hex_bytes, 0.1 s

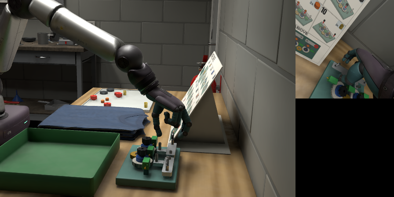R 69 330 952, 1 100 -2, 99 -1 -15, 45, tips 15 17 124, 24 77 125, 6 76 125, -10 41 60, -22 40 54. Base. Camera 412, 0 24 97, 100 -2 0

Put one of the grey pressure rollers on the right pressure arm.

91273D79D7FD8017F089E8008008008008008008008008008007FC81F800802812800800800
